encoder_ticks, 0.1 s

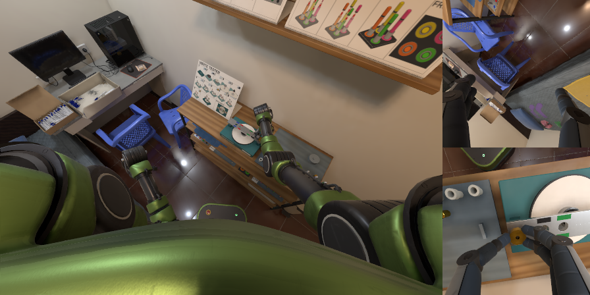R joints -5 31 50 -28 -106 -50, 605 -219 121, 4 4 -100, 60 80 5, 17, tips 0 -17 144, 12 17 146, -12 17 146. L joints 35 -18 124 -26 -106 -32, 327 462 215, 42 39 -82, -90 5 -44, 126, tips 0 75 145, 12 -74 147, -12 -74 147. Torso joints 816. Base. Camera 95 6 981, 44 4 -90, 8 -100 0
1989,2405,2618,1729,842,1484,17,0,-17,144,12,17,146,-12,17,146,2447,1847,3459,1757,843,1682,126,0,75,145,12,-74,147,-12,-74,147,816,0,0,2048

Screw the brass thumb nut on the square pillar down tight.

2027,2470,2506,1950,752,1894,2,0,5,134,12,-3,138,-12,-1,139,2447,1847,3460,1757,843,1682,126,0,75,145,12,-74,147,-12,-74,147,816,0,0,2048
